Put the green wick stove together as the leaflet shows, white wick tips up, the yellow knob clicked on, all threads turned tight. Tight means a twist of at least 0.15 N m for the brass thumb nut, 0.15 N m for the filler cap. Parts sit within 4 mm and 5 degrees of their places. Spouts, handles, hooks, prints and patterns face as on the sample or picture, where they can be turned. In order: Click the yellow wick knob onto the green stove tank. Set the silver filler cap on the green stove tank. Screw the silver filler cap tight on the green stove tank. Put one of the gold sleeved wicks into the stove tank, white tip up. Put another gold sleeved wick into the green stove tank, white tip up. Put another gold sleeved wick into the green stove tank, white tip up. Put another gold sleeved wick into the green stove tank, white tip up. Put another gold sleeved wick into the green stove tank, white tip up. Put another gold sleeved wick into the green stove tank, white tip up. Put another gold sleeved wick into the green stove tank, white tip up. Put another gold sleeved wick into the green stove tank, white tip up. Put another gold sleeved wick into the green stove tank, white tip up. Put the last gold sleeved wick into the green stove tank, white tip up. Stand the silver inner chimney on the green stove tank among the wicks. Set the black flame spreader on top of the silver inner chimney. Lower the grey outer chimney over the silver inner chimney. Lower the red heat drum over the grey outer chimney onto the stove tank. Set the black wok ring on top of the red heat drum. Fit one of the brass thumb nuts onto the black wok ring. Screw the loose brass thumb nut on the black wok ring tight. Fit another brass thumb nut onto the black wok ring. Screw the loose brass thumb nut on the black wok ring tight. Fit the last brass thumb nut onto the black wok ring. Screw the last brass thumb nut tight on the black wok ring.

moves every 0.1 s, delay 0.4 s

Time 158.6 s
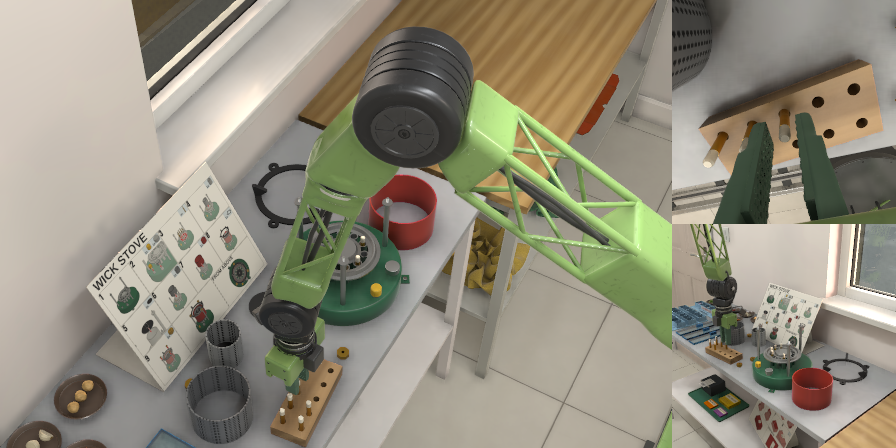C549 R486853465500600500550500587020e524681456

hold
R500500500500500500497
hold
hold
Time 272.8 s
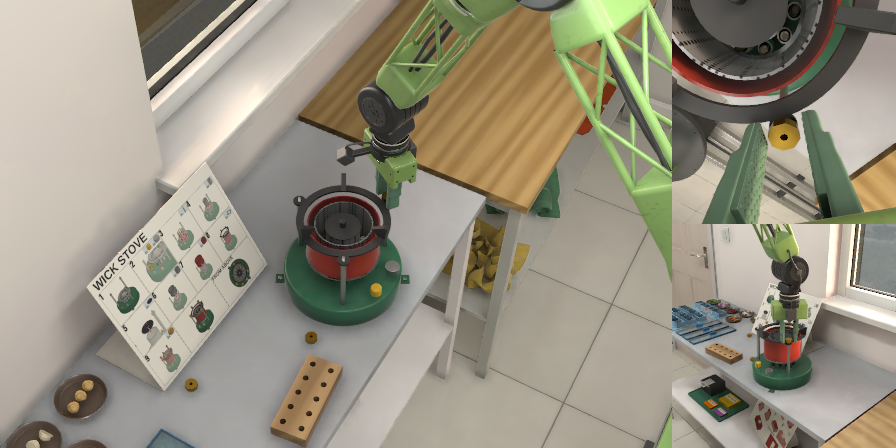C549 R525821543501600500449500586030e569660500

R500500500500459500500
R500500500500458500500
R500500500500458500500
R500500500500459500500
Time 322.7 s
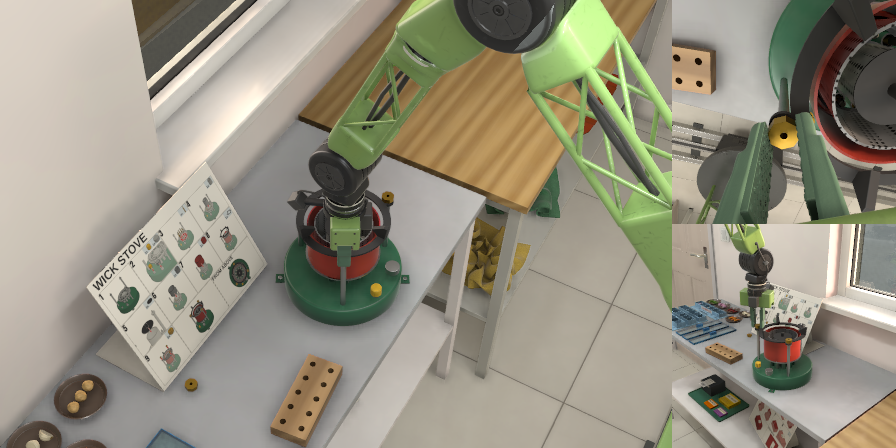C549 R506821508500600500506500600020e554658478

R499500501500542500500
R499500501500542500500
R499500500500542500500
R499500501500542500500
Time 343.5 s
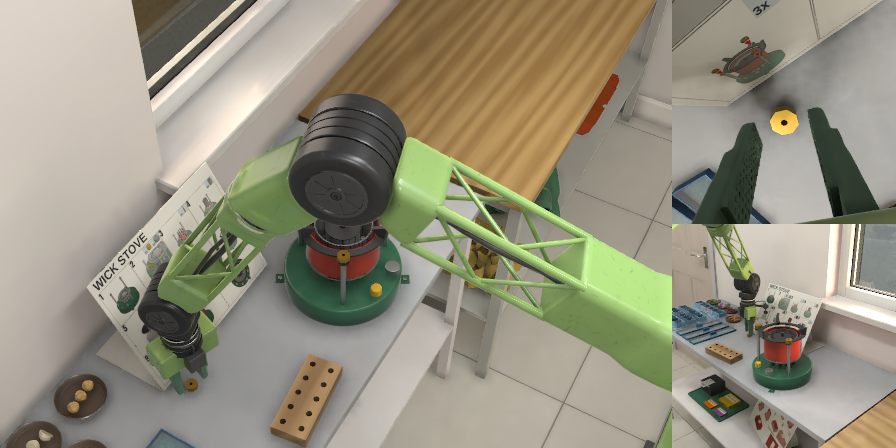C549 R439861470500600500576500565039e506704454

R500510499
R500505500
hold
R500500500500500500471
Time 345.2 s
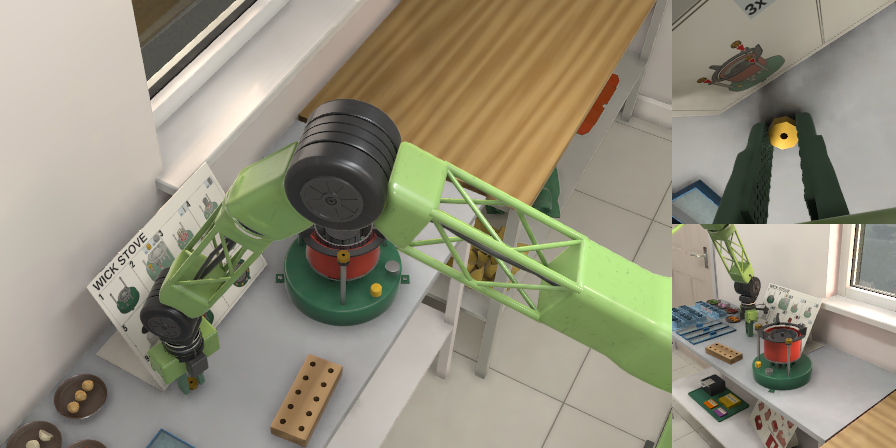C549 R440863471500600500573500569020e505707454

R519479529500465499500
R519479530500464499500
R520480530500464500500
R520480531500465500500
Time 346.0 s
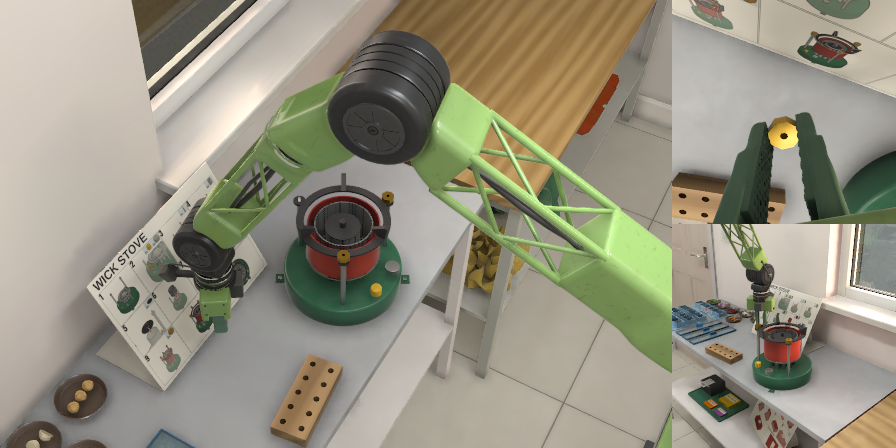C549 R453845492500600500485500599020e518691467

R520480531500465500500
R519480530501465500500
R520480530501465500500
R520480530500465500500
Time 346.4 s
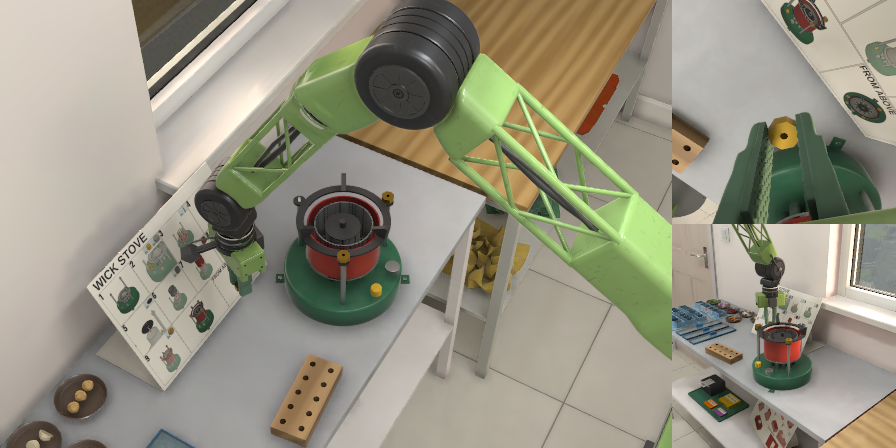C549 R462836506500600499438500578020e527684475

R520480531500465499500
R519481531500464499500
R519481530500464500500
R519481531500465500500
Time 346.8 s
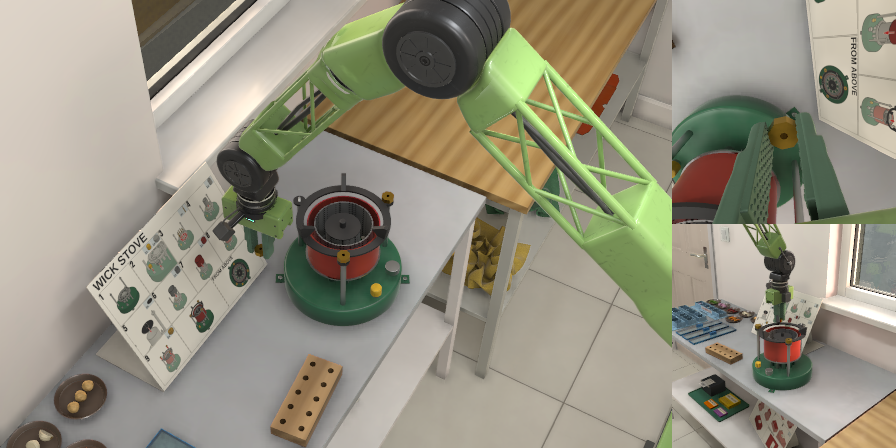C549 R470828519500600500407500537020e535677481

R519482530500465500500
R518485527500467500500
R514489520500474500500
R508494513500482500500
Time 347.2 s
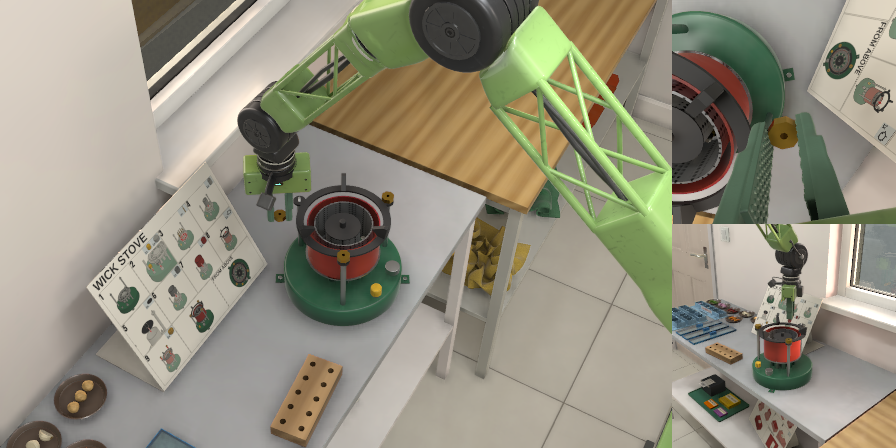C549 R478819532500600500401500486020e544673488

R503499506500490500500
hold
hold
hold
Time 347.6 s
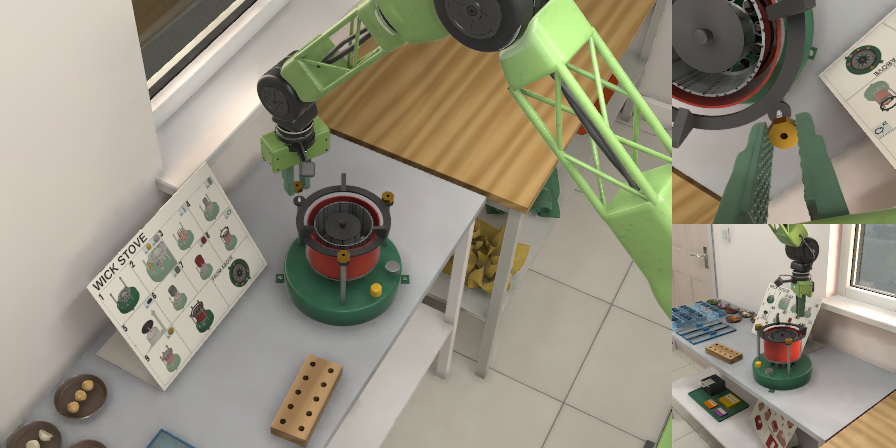C549 R485814542500600500416500446020e551669493

R500506500
R500511500
R500514500
R500511499
R500509500
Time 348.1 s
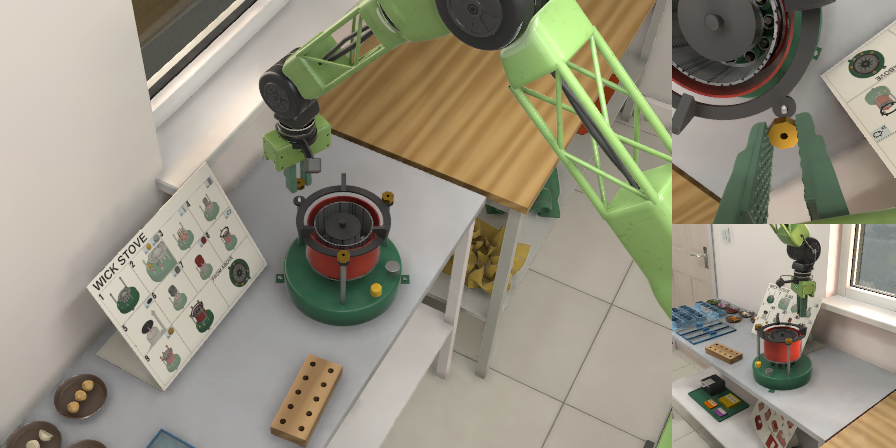C549 R485814543500600500419500441020e551669494

R500507500
R500505500
R500504500
hold
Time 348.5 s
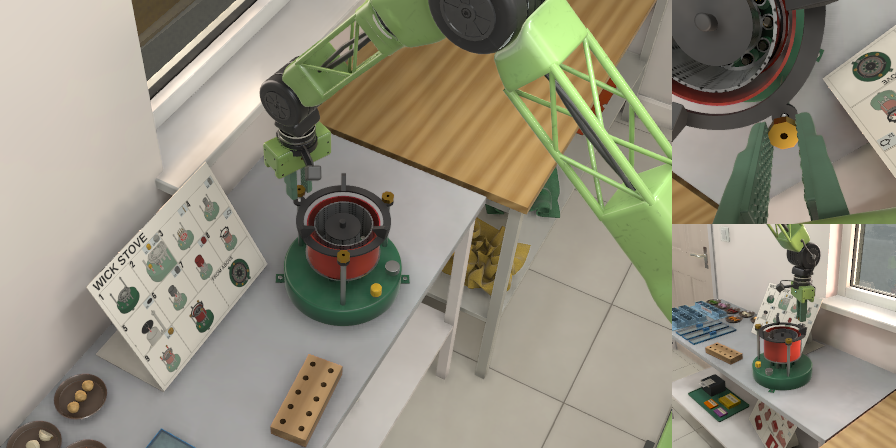C549 R486818543500600500419500441020e550672495

hold
R500500500501517500500
R500500500501535500500
R500500500500542500500
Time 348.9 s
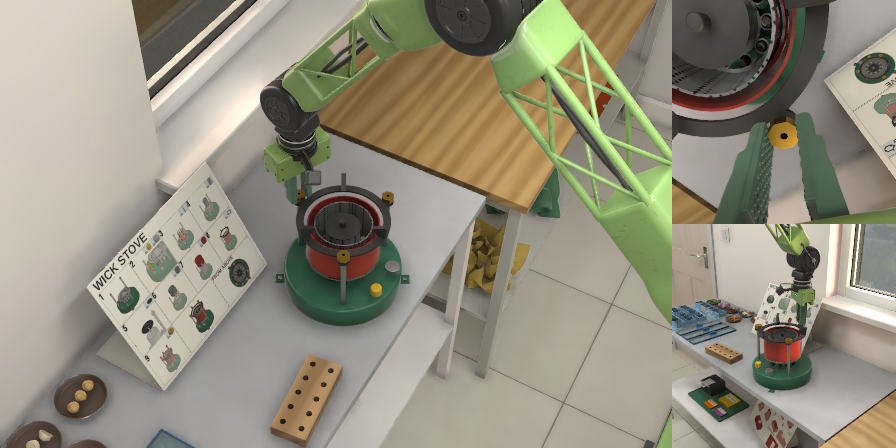C549 R485821543500600500419500441020e549673496

R500500501500542500500
R500500501500542500500
R500500500500542500500
R500500500500542500500
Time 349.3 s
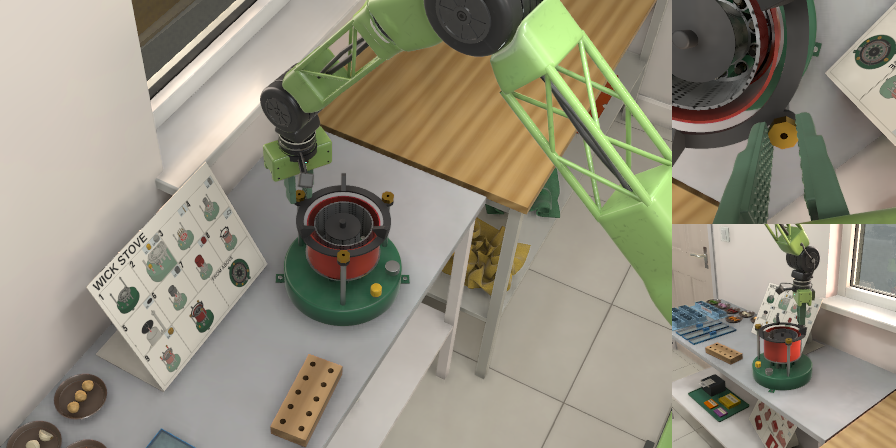C549 R485821543500600500407500463020e549673496

R500500500500542500500
R500500501500542500500
R500500500500542500500
R500500500500542500500
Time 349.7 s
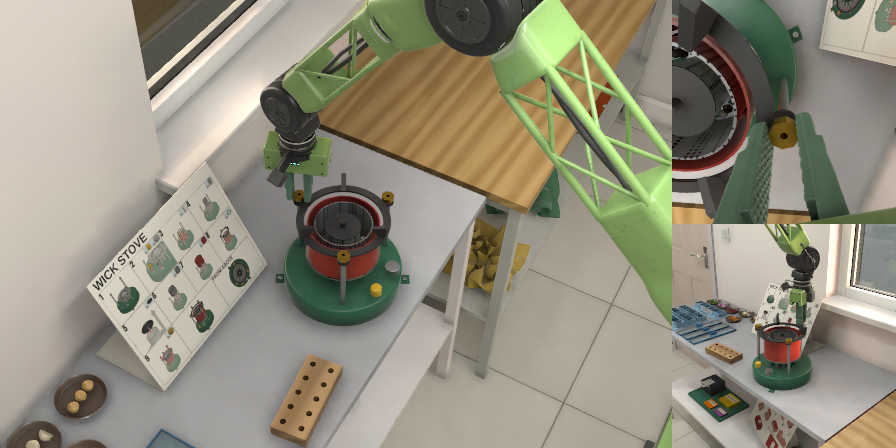C549 R486821543500600500403500524020e549673496

R500500500500542500500
R500500501500542500500
R500500501500542500500
R500500500500542500500
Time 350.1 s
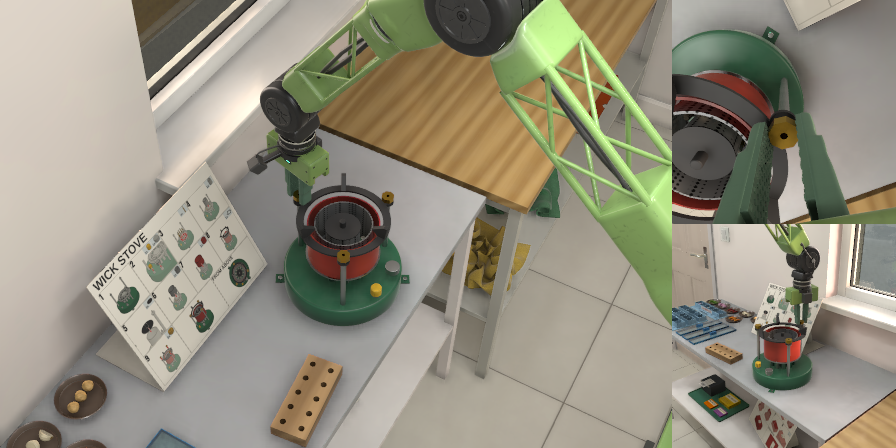C549 R486821543500600500435500576020e549673496

R500500500500542500500
R500500500500542500500
R500500501500542500500
R500500501500542500500
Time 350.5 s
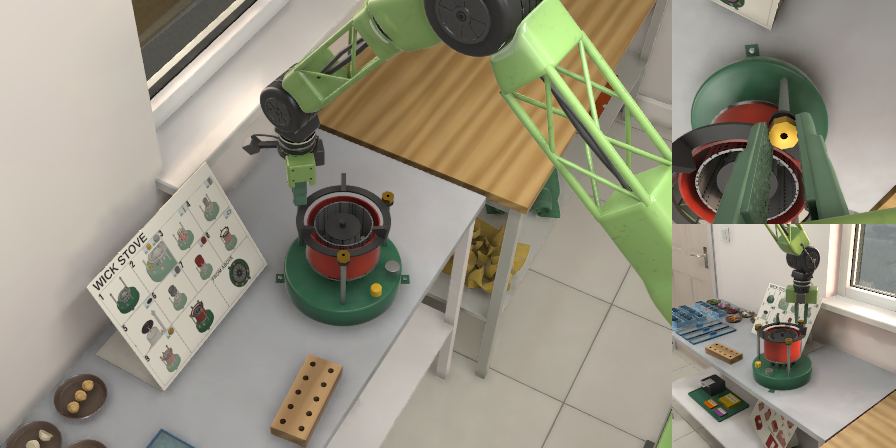C549 R486821543500600500491500600020e549673496

R500500501500543500500
R500500500500543500500
R500500500500542500500
R500500501500542500500
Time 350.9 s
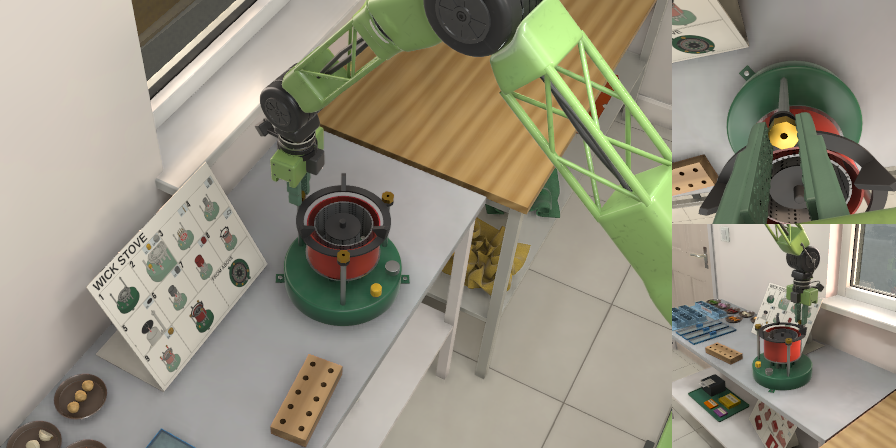C549 R486821543500600500551500586020e549673496

R500500501500542500500
R500500501500542500500
R500500501500542500500
R500500501500542500500
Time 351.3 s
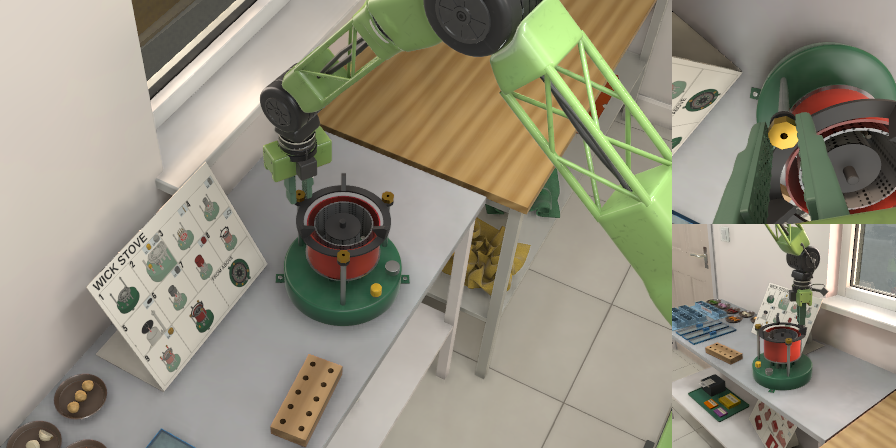C549 R486821543500600500592500540020e549673496

R500500501501542500500
R500500501501542500500
R500500500500542500500
R500500501500542500500
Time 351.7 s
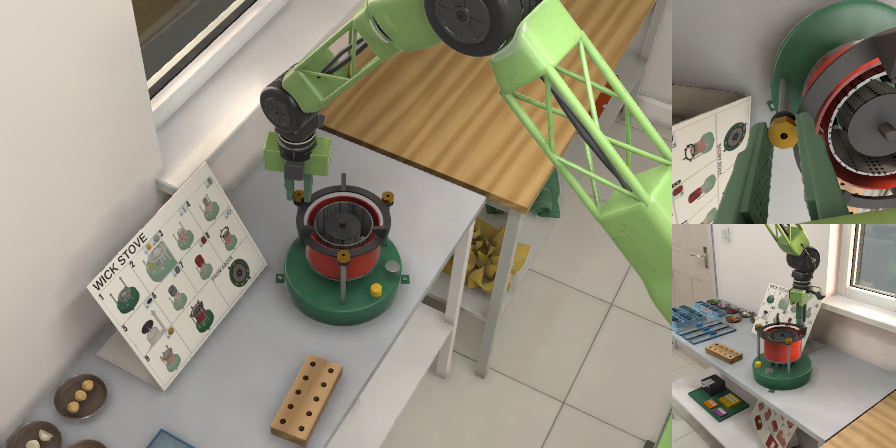C549 R486821543500600500598500479020e549673496

R500500501500542500500
R500500501500542500500
R500500501500542500500
R500500501500542500500
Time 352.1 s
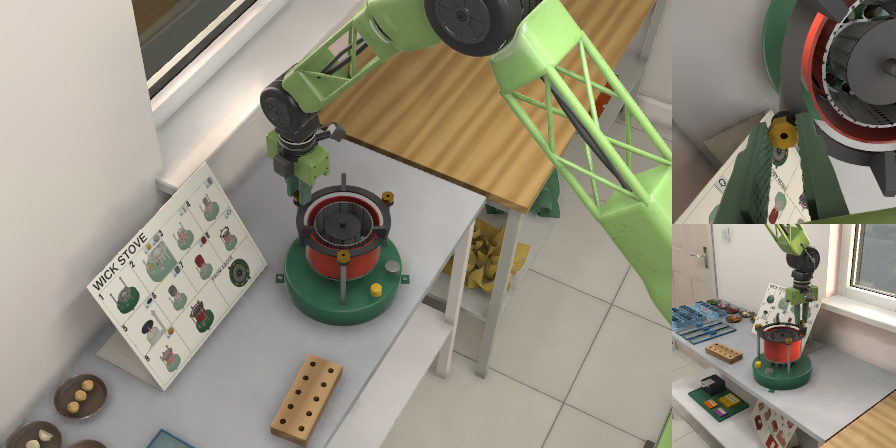C549 R486821543500600500568500426020e549673496

R500500501500532500500
R500500500500520500510
R500500500500510500509
hold
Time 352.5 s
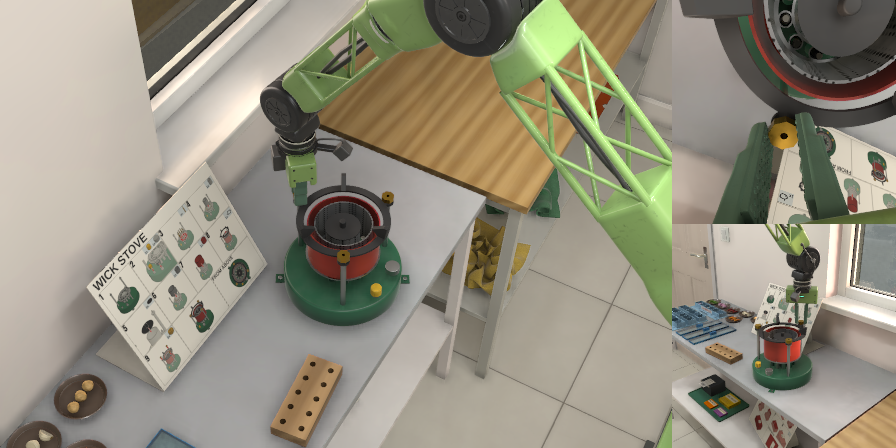C549 R485821543500600500512500401020e549673496

hold
R500500500500499500500
R500500500500486500500
R500500500500469500500
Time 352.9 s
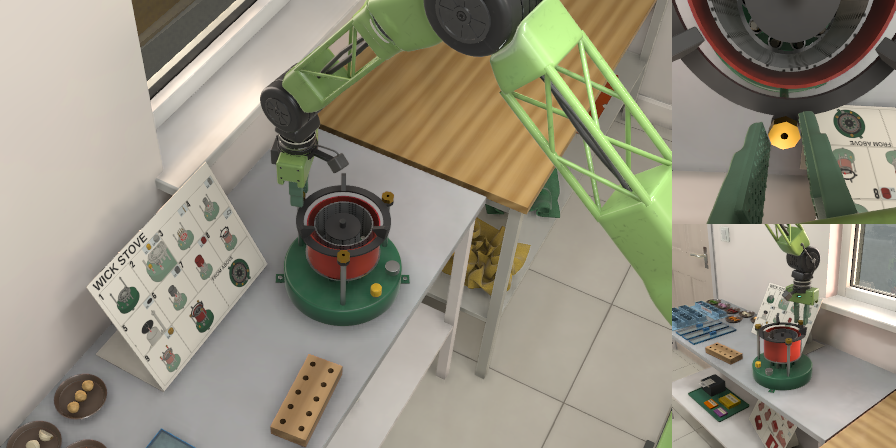C549 R486821543500600500478500402030e549673496

R500500500500460500500
R500500500500458500500
R500500500500458500500
R500500500500458500500
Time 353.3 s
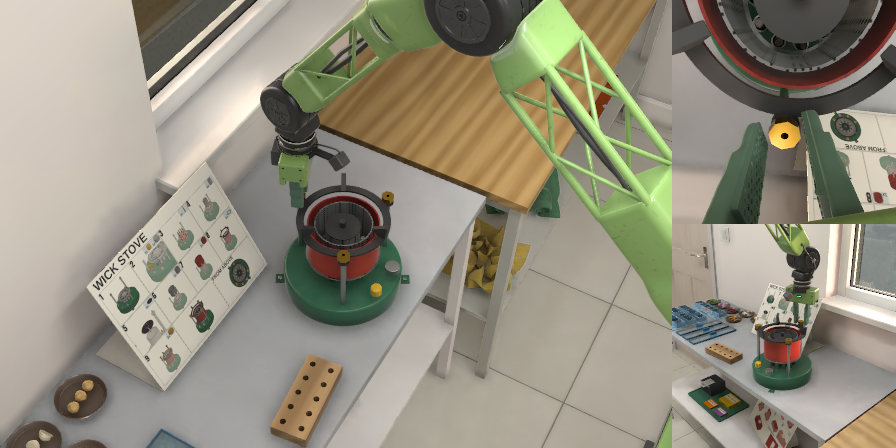C549 R486821543500600500491500400029e549673496

R500500500500458500500
R500500500500458500500
R500500500500459500500
R500500500500459500500
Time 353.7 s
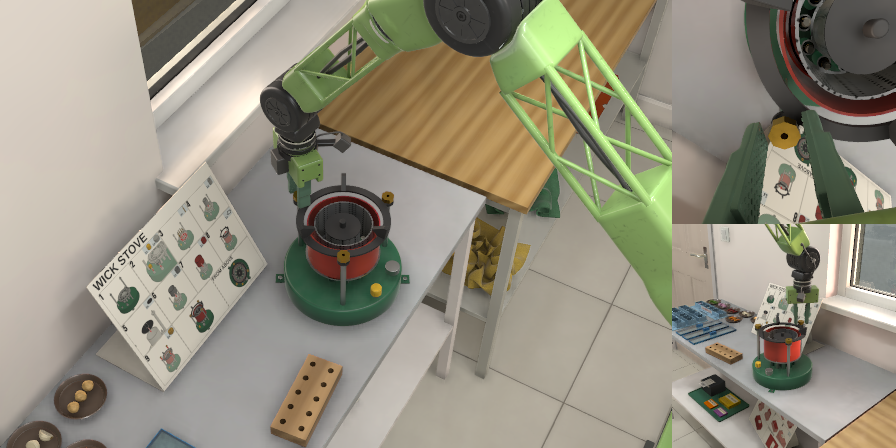C549 R486821543500600500551500414029e549673496

R500500500500458500500
R500500500500458500500
R500500500500458500500
R500500500500458500500
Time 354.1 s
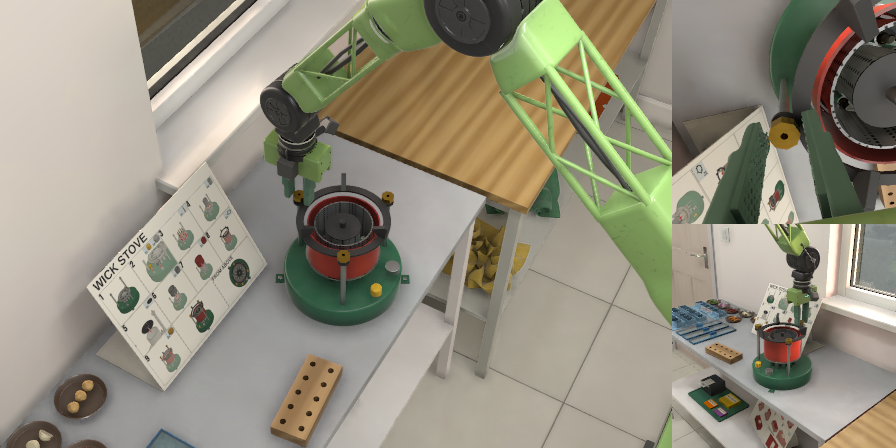C549 R486821543500600500591500459029e549673496

R500500500500458500500
R500500500500458500500
R500500500500458500500
R500500500500458500500
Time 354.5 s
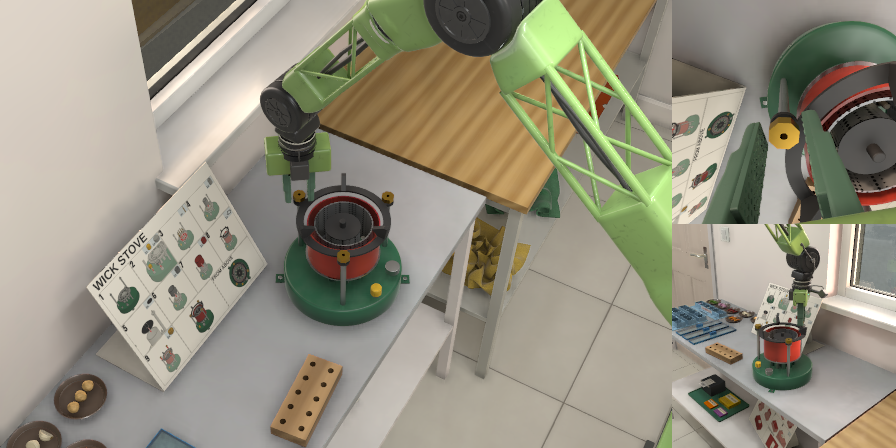C549 R486821543500600500598500520029e549673496

R500500500500458500500
R500500500500458500500
R500500500500459500500
R500500500500459500500
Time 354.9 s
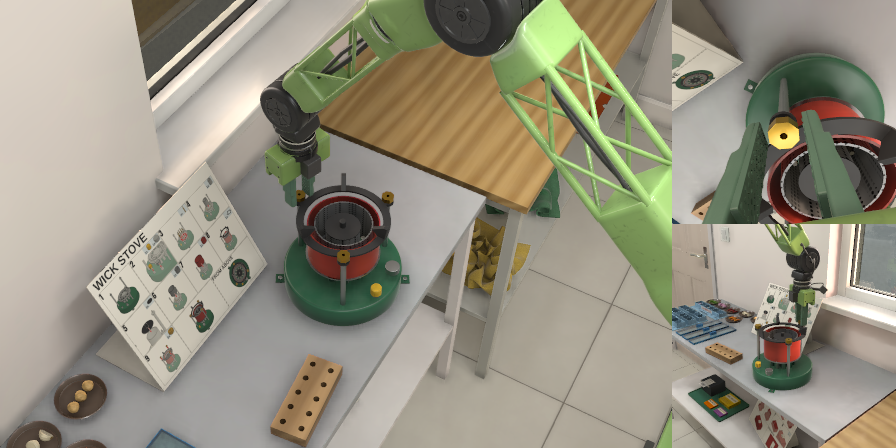C549 R486821543500600500568500573029e549673496

R500500500500458500500
R500500500500458500500
R500500500500458500500
R500500500500458500500
